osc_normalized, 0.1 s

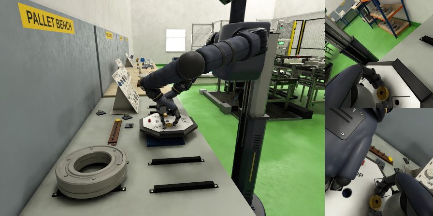R 410 11 82, 1 0 -100, 99 -14 1, 36, tips 15 21 125, 24 72 125, 6 72 125, -10 40 64, -22 39 57. L 403 150 83, 0 0 -100, 100 -4 0, 35, tips 15 -22 124, 24 -72 125, 6 -72 125, -10 -40 62, -22 -39 57. Base. Camera 496 1029 463, -6 -94 -32, -100 7 0

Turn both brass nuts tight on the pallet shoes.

[-0.003, 0.001, 0.001, 0.002, 0.005, 0.236, 0.24, 0.000, 0.000, 0.000, 0.000, 0.000, 0.000, 0.000, 0.000, 0.000, 0.000, 0.000, 0.000, -0.001, 0.000, 0.007, 0.001, 0.002, -0.001, 0.002, -0.001, 0.240, 0.26, 0.000, 0.000, 0.000, 0.000, 0.000, 0.000, 0.000, 0.000, 0.000, 0.000, 0.000, 0.000, 0.006, 0.001, 0.006, 0.000, 0.000, 0.000]
